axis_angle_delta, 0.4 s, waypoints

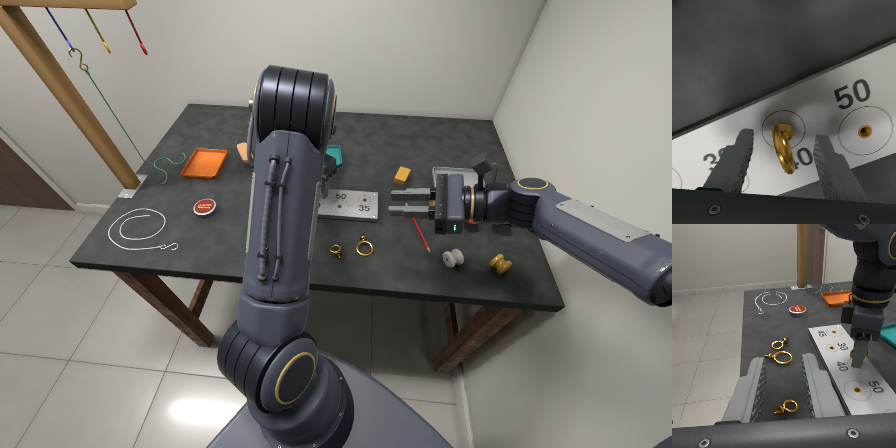R 412 217 215, -43 87 -25, 89 45 4, 30. L 457 481 51, 0 -1 -100, 9 -100 1, 50. Camera 31 50 650, 48 40 -78, 64 -77 0

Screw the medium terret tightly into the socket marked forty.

right position: 0.0 0.0 0.0
left position: 0.0 0.0 0.0; rotation: 0.02 0.00 1.00 24.9; gripper: 0.0
